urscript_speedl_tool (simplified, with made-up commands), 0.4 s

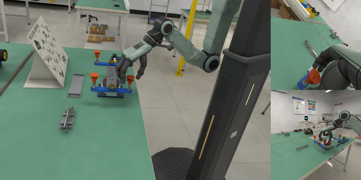R 34 468 968, -8 100 2, -89 -6 -46, 56, tips 19 20 148, 31 95 149, 8 95 149, -14 48 77. Base. Camera 1432, 6 48 87, 99 -11 0

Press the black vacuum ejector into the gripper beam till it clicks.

speedl(in_tool([-0.002, 0.003, -0.045, 0.00, 0.00, 0.00]), a=5)
rq_move(135)
set_thumb([0.000, 0.003, 0.000])
set_index([0.000, -0.002, 0.002])
set_middle([0.000, -0.003, 0.001])
set_ring([0.000, 0.000, 0.000])
set_base([0.000, 0.000, 0.000])
